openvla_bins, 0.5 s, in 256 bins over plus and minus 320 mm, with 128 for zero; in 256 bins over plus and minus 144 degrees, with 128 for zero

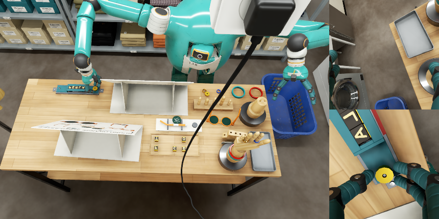R -387 -121 1343, -1 45 89, 42 -81 41, 28, tips 0 -23 146, 12 21 146, -12 22 147. L 546 -46 1033, 15 90 40, -83 -11 55, 126, tips 0 75 145, 12 -74 147, -12 -74 147. Base. Camera 2066, 1 -45 -89

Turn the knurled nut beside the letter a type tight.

128 128 128 128 128 127 34 128 130 128 128 126 128 128 126 128 128 128 128 128 128 128 255 128 128 128 128 128 128 128 128 128 128 128 128
